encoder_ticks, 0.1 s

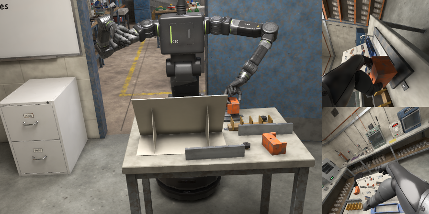R joints 63 52 -28 96 -91 59 -115, 551 -210 486, 14 91 -38, 99 -15 -1, 96, tips 15 -12 123, 21 106 124, 4 106 125, -13 107 122, -28 104 102. L joints 70 74 -103 106 115 -9 -99, 462 295 86, 65 4 -75, -9 100 -2, 34, tips 16 -22 124, 25 -71 125, 7 -72 125, -10 -43 56, -22 -42 51. Torso joints 374. Base. Camera 2041 114 765, -91 -13 -40, -11 99 -7
2769,2644,1727,3143,1008,2723,739,96,15,-12,123,21,106,124,4,106,125,-13,107,122,-28,104,102,2848,2886,874,3251,3355,1941,923,34,16,-22,124,25,-71,125,7,-72,125,-10,-43,56,-22,-42,51,374,0,0,2048

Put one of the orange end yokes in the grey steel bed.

2768,2645,1728,3145,1008,2722,738,96,15,-12,123,21,106,124,4,106,125,-13,107,122,-28,104,102,2791,2875,913,3233,3388,1952,869,19,18,-53,114,22,-56,121,6,-57,119,-10,-42,57,-21,-41,52,374,0,0,2048
